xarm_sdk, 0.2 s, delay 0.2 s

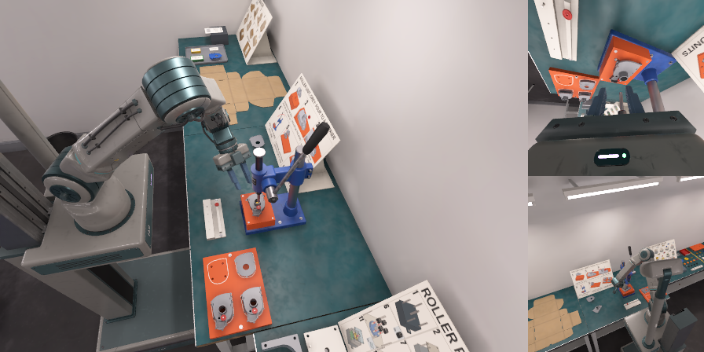R 474 46 153, 26 -53 -81, 89 45 -1, 35. Camera 398 -526 888, 16 62 -77, 98 -22 2
arm.set_servo_cartesian([474.2, 46.1, 153.1, -179.2, 36.4, 117.2])
arm.set_gripper_position(269)

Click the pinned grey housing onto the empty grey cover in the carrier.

arm.set_servo_cartesian([501.9, 34.5, 116.1, -179.8, 40.8, 117.4])
